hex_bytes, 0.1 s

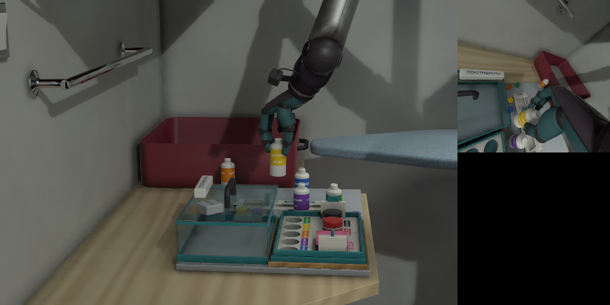R 99 364 1604, -1 100 1, -63 -1 78, 26, tips 15 24 124, 24 65 125, 6 65 126, -9 40 58, -21 40 53. Base. Camera 541, 0 23 97, 100 2 0

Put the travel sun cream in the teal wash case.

84973E8178037F58EBE198008008008008008008008008007FA80A7F4800800800800800800
